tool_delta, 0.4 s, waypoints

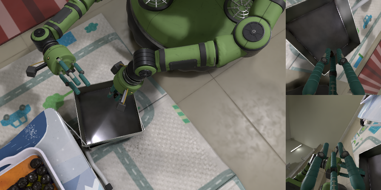R -179 670 236, 62 -21 -75, -56 55 -62, 29. L -95 822 252, -45 88 -14, -86 -47 -20, 20. Camera 1009, 1 96 29, 100 -1 0

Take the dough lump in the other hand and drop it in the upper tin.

R499499500 L498465561500500500499
